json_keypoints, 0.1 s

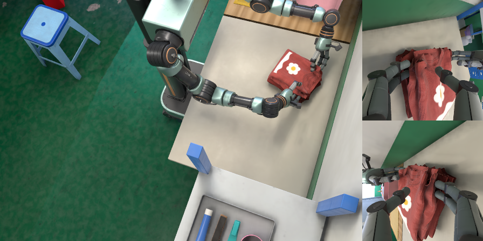R 624 -65 106, 36 72 -59, 7 -65 -76, 50, tips 0 -34 146, 12 33 147, -12 33 146. L 670 80 103, 6 -71 -70, -43 -65 63, 50, tips 0 34 145, 12 -33 147, -12 -33 146. Base. Camera 587 -748 1695, -26 21 -94, 91 38 -16
{"right": {"points": [579.8, -151.6, 176.7, 621.1, -42.0, 133.0, 626.0, -87.6, 79.7], "thumb": [0.0, -34.4, 145.5], "index": [11.5, 32.9, 146.9], "middle": [-11.5, 33.2, 146.5]}, "left": {"points": [662.3, 165.4, 186.7, 654.9, 56.8, 125.2, 685.2, 102.4, 81.2], "thumb": [0.0, 34.3, 145.5], "index": [11.5, -33.1, 146.7], "middle": [-11.5, -33.1, 146.5]}, "base": [0.0, 0.0, 0.000]}

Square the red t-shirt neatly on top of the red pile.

{"right": {"points": [577.8, -155.6, 179.7, 619.6, -44.7, 136.9, 624.3, -95.3, 79.3], "thumb": [0.0, -37.2, 145.5], "index": [11.5, 36.9, 146.9], "middle": [-11.5, 37.2, 146.5]}, "left": {"points": [663.3, 167.8, 189.2, 654.2, 57.7, 128.5, 687.7, 108.0, 80.9], "thumb": [0.0, 37.4, 145.5], "index": [11.5, -37.1, 146.7], "middle": [-11.5, -37.1, 146.5]}, "base": [-0.1, 0.0, 0.000]}
